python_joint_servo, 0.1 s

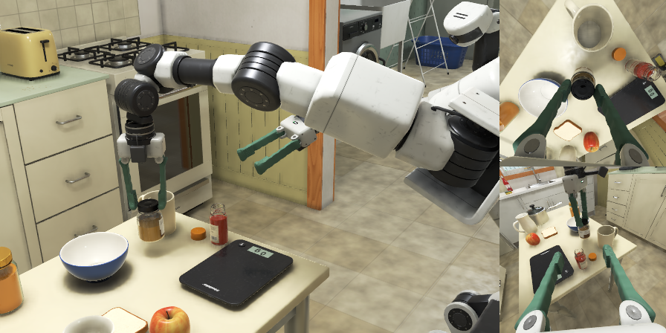R joints 102 1 -60 97 -43 -37 -103, 621 255 190, 41 83 -38, 89 -45 0, 83. L joints 152 22 -147 39 -77 51 -133, 747 491 137, 0 0 -100, -81 -58 0, 49. Torso joints 247. Camera -195 1300 723, 57 -72 -38, -79 -61 -3
right.servo_j([1.777, 0.016, -1.044, 1.690, -0.759, -0.642, -1.797])
right.gripper.move(0.083)
left.servo_j([2.648, 0.379, -2.571, 0.674, -1.346, 0.883, -2.320])
left.gripper.move(0.049)
torso.move(0.247)

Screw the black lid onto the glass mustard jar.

right.servo_j([1.778, 0.015, -1.043, 1.691, -0.760, -0.643, -1.795])
left.servo_j([2.601, 0.397, -2.536, 0.678, -1.294, 0.840, -2.303])
left.gripper.move(0.035)
